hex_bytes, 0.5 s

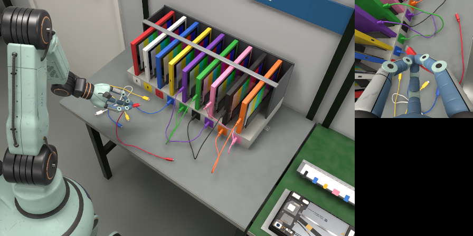R -194 1037 878, 83 55 8, -48 78 -40, 0, tips 0 -5 149, 6 4 149, -5 5 149. Base. Camera 1205, -1 79 62, 100 1 0

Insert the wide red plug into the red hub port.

6F981D8908637A46A0F64800800800800800800800800800800800800
